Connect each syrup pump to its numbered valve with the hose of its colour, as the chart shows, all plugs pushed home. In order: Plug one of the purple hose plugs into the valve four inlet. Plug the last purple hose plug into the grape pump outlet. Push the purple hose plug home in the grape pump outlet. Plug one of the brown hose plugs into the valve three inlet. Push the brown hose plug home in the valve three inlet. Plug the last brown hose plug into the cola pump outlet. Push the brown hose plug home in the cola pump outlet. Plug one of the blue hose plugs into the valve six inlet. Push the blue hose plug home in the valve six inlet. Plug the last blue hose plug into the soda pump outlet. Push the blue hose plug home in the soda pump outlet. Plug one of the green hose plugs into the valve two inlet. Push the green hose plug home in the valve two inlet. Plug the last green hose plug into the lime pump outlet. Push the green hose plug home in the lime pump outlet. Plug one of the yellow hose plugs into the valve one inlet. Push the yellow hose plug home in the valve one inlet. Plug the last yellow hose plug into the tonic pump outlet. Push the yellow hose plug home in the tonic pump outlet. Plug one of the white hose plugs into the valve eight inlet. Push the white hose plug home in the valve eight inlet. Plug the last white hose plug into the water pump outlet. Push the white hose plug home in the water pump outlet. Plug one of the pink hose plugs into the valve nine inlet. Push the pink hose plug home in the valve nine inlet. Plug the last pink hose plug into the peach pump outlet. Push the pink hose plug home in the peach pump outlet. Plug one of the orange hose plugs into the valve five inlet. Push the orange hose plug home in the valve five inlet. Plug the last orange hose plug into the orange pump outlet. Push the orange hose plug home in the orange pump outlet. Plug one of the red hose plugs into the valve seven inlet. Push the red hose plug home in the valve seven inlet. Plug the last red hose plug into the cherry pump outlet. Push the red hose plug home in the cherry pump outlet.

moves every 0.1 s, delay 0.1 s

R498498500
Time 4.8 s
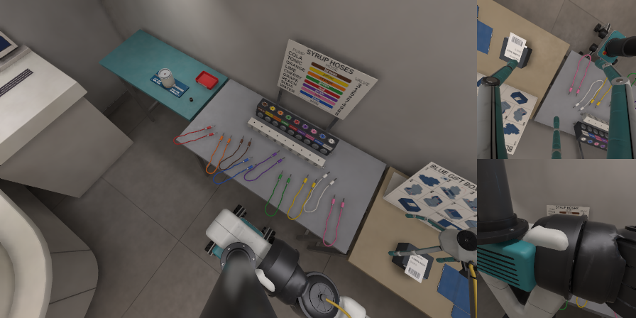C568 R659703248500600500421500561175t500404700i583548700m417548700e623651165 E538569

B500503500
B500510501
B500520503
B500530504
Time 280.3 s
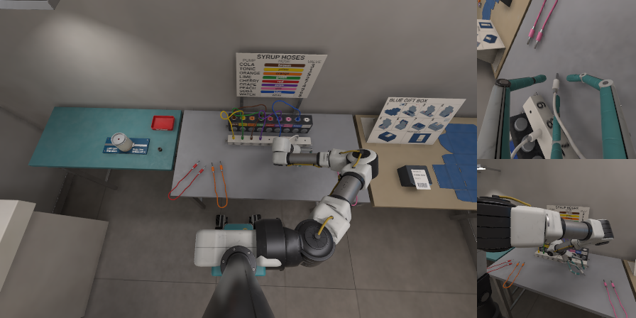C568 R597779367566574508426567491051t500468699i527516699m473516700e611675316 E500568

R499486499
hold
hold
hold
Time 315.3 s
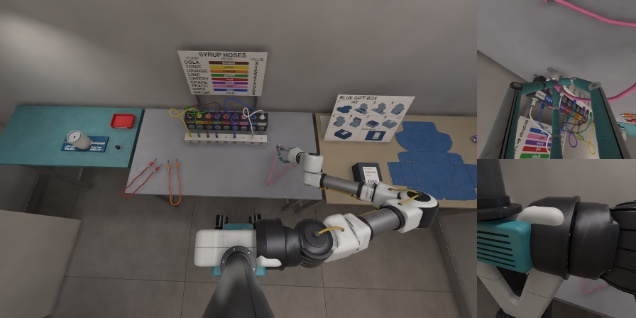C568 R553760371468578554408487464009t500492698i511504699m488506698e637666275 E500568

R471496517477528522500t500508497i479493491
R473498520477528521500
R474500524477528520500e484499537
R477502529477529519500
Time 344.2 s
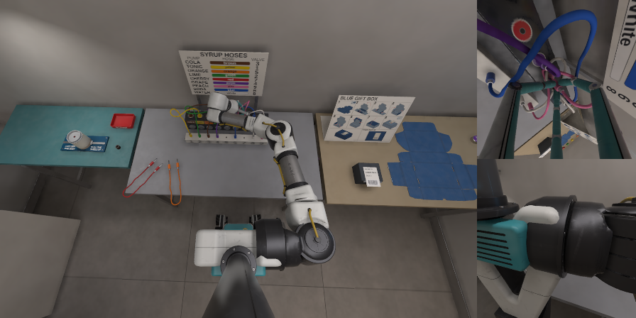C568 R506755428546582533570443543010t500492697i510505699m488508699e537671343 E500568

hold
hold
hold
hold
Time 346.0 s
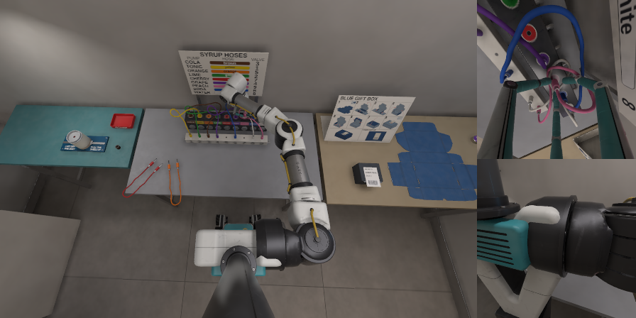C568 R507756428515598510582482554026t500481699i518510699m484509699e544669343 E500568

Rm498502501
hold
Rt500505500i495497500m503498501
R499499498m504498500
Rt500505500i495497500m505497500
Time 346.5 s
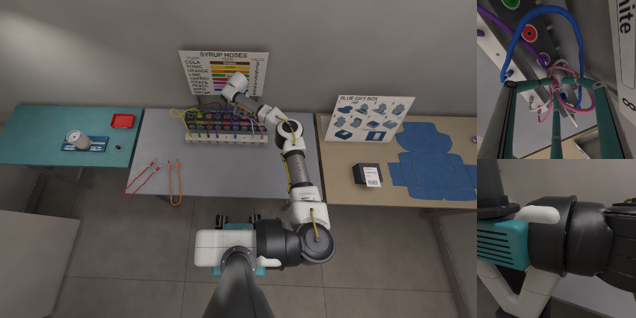C568 R507756428514599509583483554021t500484699i515508700m485509700e545669343 E500568

Rt500505500i494497500m505497500
Rt500505500i494498500m505497500
Rt500499500i494497500m501500500
Rt500507497i490495496m510495496
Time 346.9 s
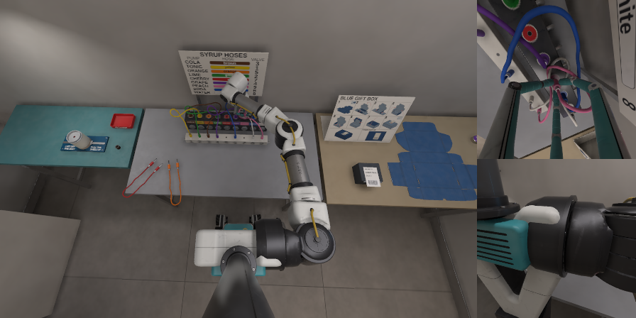C568 R507756428514599509583483554013t500488700i511506701m488507700e545669343 E500568

Rt500520492i476486488m525486488
Rt500531487i464480479m537479480
Rt500524490i470484484m531482484
Rm531482485
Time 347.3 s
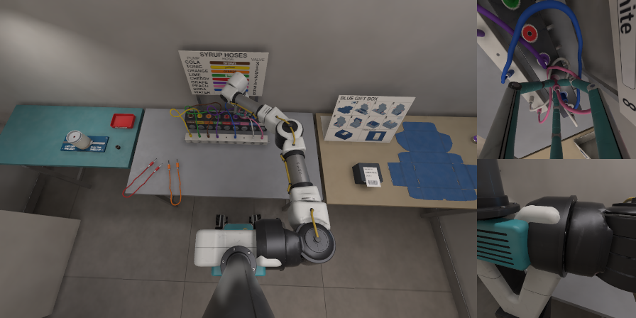C568 R507756427514599509583483554009t500490699i508504700m489506700e545669343 E500568

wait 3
R500501498
R500505498
R499509498t500524490i469483483m533481483
R499513498t500527488i465481480m536479480
R499517498t500530487i462478478m540476478
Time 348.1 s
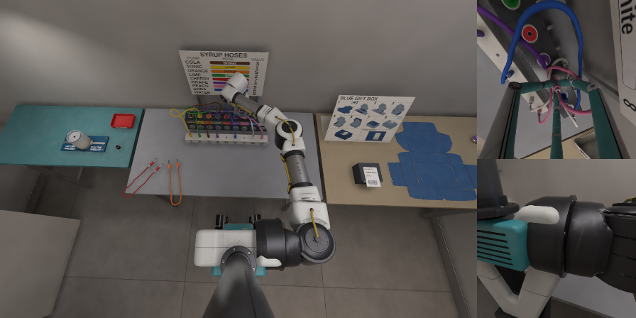C568 R506757428514598510583483554008t500491698i508505699m489507699e544670344 E500568

R499520498t500531486i460477476m541475476
R500521498
R500519498
hold
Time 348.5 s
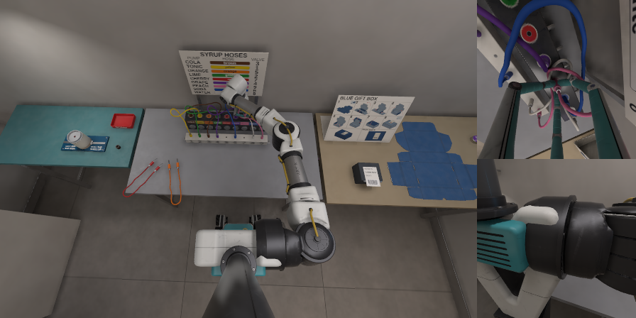C568 R506760429515598510583482554008t500492697i508504699m490508699e542672344 E500568

hold
R500504498
R500499498e502495501
R500498498e502495501
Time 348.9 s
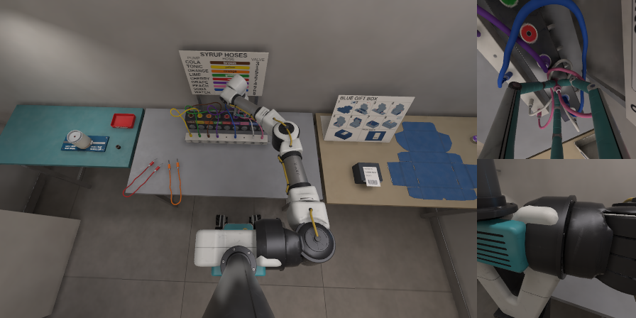C568 R506760429515598510583482554008t500491698i509504699m490508699e543671344 E500568

hold
hold
hold
R499499498t500527488i464480479m537477479
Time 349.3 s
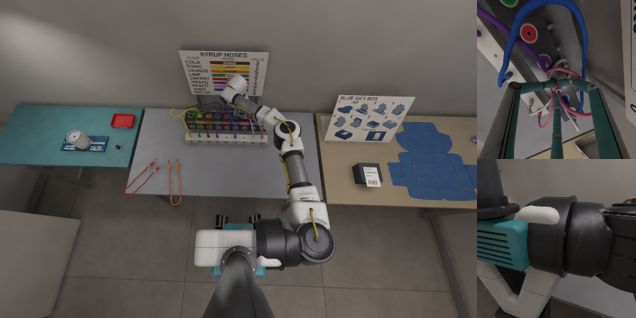C568 R506759428514599509583483554008t500491698i509504699m490508699e543670343 E500568

R499499499t500512495i481490490m520486490
R499498499t500495500i501502498m500498498
R499497499t500489502i509507500m492503500
R499495499t500489502i509508501m491504501
R499492498t500489502i509507501m491505501
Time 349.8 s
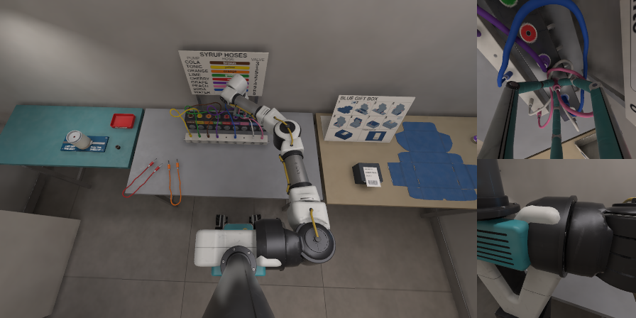C568 R506759428514599509583483554016t500486698i513507698m488506698e543670343 E500568

R500491498t500490502i508505501m492506502
R501491498t500498501m493504502
R502493499t500502500i505503501
Rt500504499
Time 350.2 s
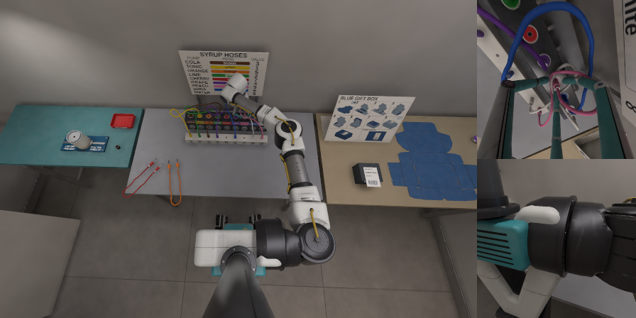C568 R506757427514599509583483554031t500476700i518511699m483510699e544669343 E500568

Ri503502501
Rt500501500
Ri502501501
hold
Rt500497500i505502500m493505501
R499499499i505503500m492505501
hold
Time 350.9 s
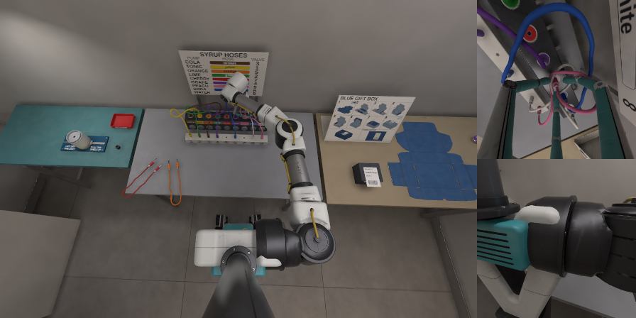C568 R507756428514599509583483554031t500479700i519511700m482510699e545669343 E500568

R499498499
R500496499m494504501
R500493498
R500488498
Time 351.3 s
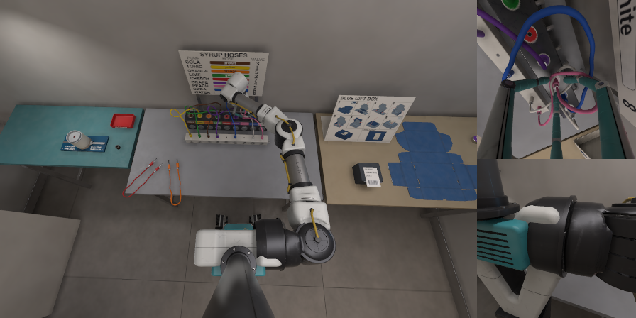C568 R506756428514599509583483554035t500476700i521512700m479512699e544668343 E500568

R499481498
R498472498
R497462497m496503502
R497451496
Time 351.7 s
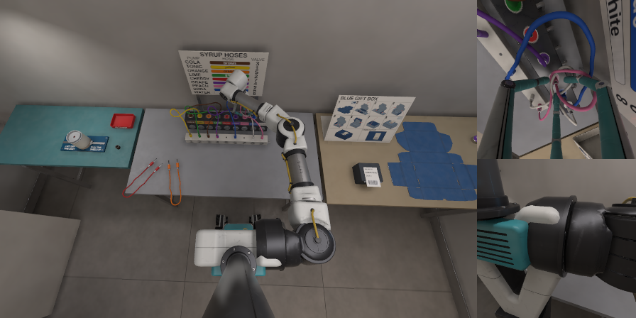C568 R506750427514599509583483554037t500476700i522513700m477513700e546665343 E500568

R497442495i502501500e505469503
R497433494m501500500
R496428492i499500500m504497499
R495425491i498499500m505497499
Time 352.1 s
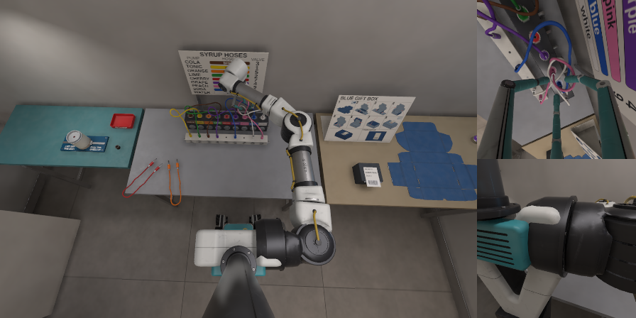C568 R505731426514598510583483554040t500476700i523513700m476515701e550654344 E500568

R495424490i497498500m503498499e496462500
R496427484e504463497
R500432473e517464496
R507448459e537472493
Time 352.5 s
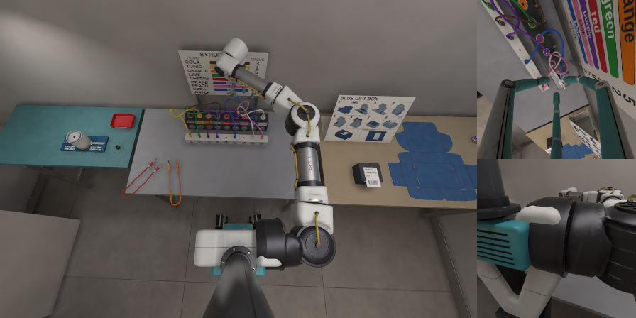C568 R504706423514599510583483554034t500476700i520512700m480512700e553641343 E500568

R516468445
R522489435
R525503431
R526513430
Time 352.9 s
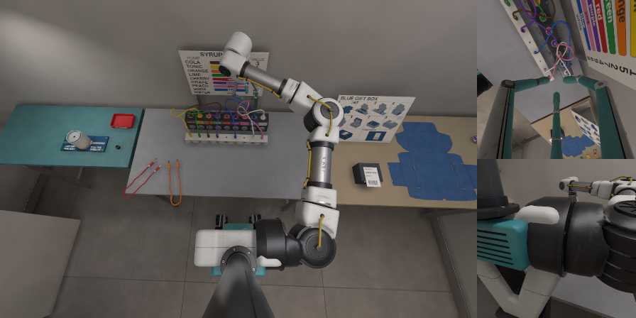C568 R510696406514598510582482554034t500476700i520511700m480512700e573638340 E500568

R525521432e556511481
R524528436
R523535442
R520537450
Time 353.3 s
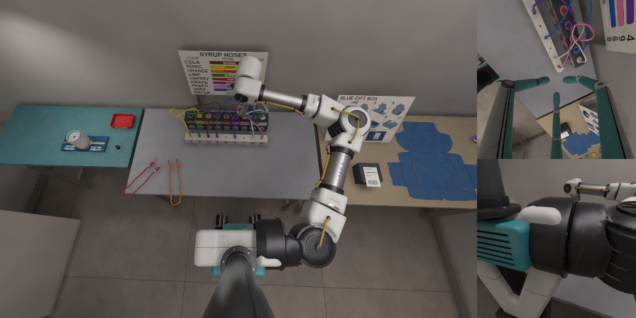C568 R517702387514598511582482554034t500476700i520511700m480512700e586640335 E500568

R516536459
R513530469
R509524476
R505516484
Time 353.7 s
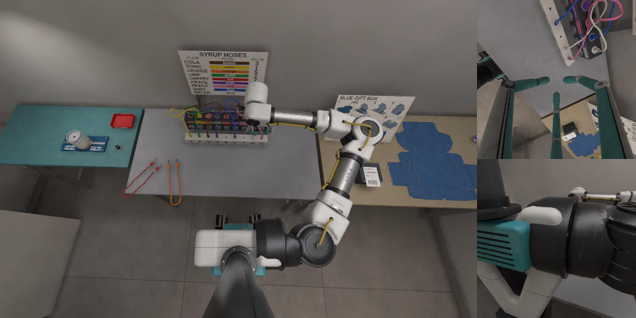C568 R523714373514598510583483554034t500476700i520511700m480512700e597647330 E500568

R502509491
hold
R499500498
hold
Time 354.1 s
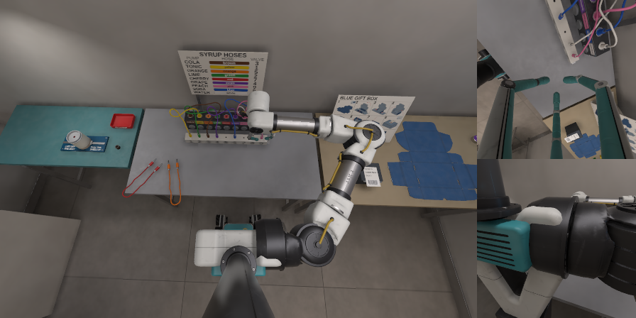C568 R525718369514599509583483554034t500476700i520511700m480512700e599649329 E500568

hold
B500502500
B500508500
B500517500
B501526500
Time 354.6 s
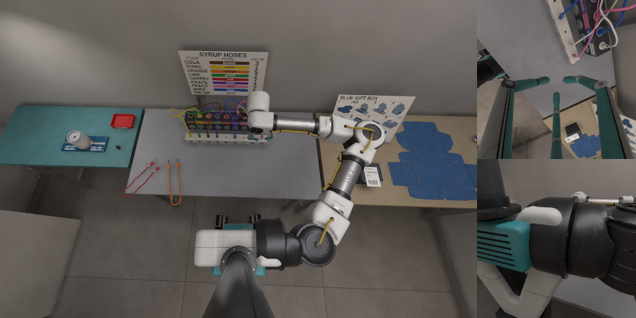C568 R524718369514599509583483554034t500476700i520511700m480512700e595649329 E500568

B501535500
B501544500
B501550500
B501556499
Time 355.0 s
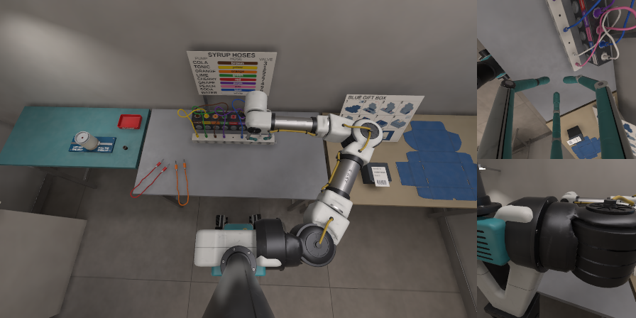C568 R521718369514599509583483554034t500476700i520511700m480512700e591649330 E500568

B501560499
B501564500
B501567500
B502569499
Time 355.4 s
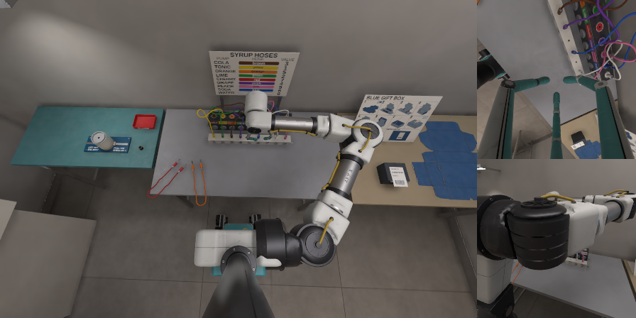C568 R523718369514599509583483554034t500476700i520511700m480512700e596649330 E500568

B502570499
B501569500
B501567500
B501564500
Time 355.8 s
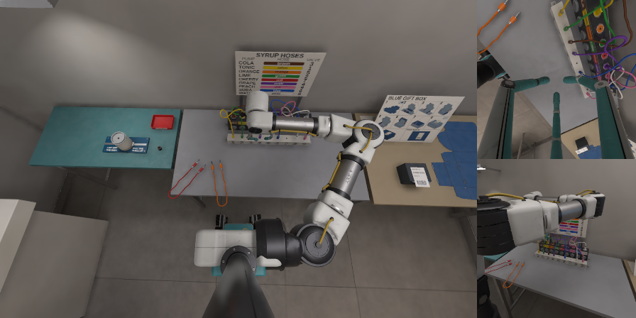C568 R524718369515599509583483554034t500476700i520511700m480512700e598649329 E500568

B501560500
B501555500
B501548500
B501541500
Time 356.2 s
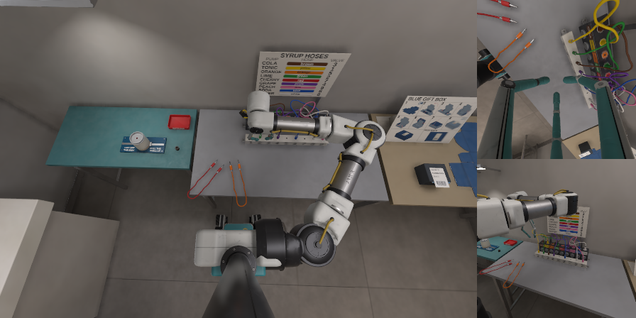C568 R526718369515598509583483554034t500476700i520511700m480512700e601649329 E500568

B501533500
B501524499
B500515499
B500507500
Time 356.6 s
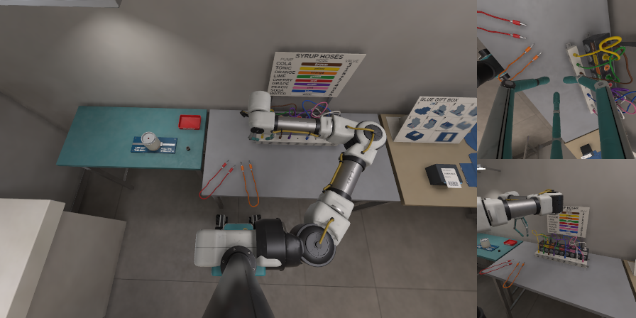C568 R527718369515598509583483554034t500476700i520511700m480512700e603649328 E500568

hold
hold
hold
hold
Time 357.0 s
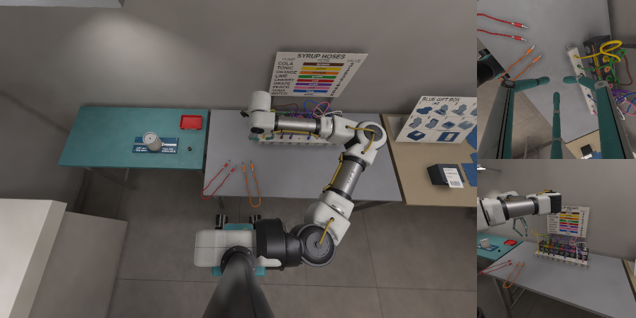C568 R526718369514599509583483554034t500476700i520511700m480512700e601649328 E500568

hold
hold
R496506495502499500500t500495500i504503500m496502500
R496514491505499501500t500492500i507504500m493504500
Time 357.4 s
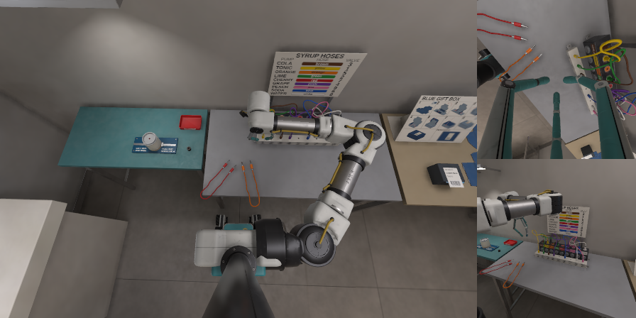C568 R525718369514599509583483554034t500476700i520511700m480512700e599649329 E500568

R494526488509497501500t500493500
R490536489514496502500i504502500
R484551494520493502500
R478564497525492503500e504549493
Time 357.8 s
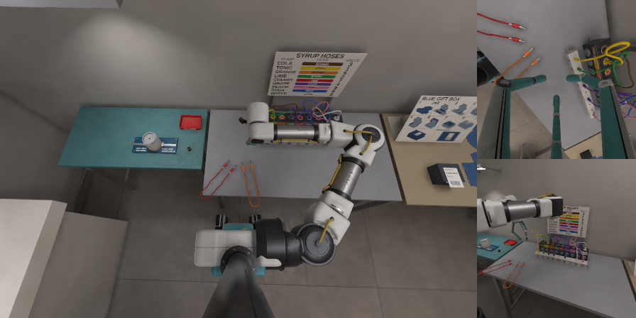C568 R524725367513597518581479554050t500468700i527516700m473516700e601654328 E500568

R476573496529490504500e501559490
R476576493531490504500e498567487
R479577484532489504500e497572481
R484574473532490503500e496574475
